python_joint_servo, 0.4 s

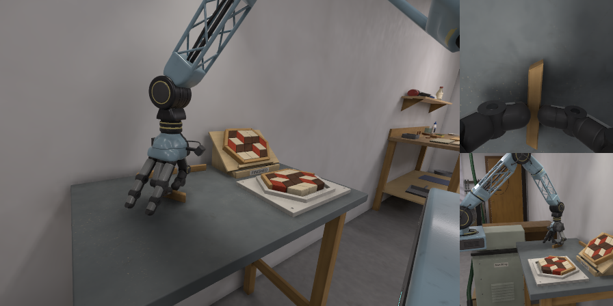R joints 13 40 23 108 -24 37 -87, 697 52 25, 1 0 -100, -37 93 -1, 6, tips 0 -18 158, 30 115 165, 0 11 160, -30 119 162. Torso joints 506. Base. Camera 183 343 295, 68 -69 -24, -70 -71 7
arm.servo_j([0.221, 0.693, 0.395, 1.877, -0.427, 0.649, -1.518])
arm.gripper.move(0.006)
arm.move_thumb(0.000, -0.018, 0.158)
arm.move_index(0.030, 0.115, 0.165)
arm.move_middle(0.000, 0.011, 0.160)
arm.move_ring(-0.030, 0.119, 0.162)
torso.move(0.506)
base.move(0.000, 0.000, 0.000)

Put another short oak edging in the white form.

arm.servo_j([0.274, 0.618, 0.431, 1.903, -0.394, 0.697, -1.563])
arm.gripper.move(0.000)
arm.move_thumb(0.000, -0.015, 0.156)
arm.move_index(0.030, 0.108, 0.171)
arm.move_middle(0.000, 0.004, 0.157)
arm.move_ring(-0.030, 0.106, 0.170)
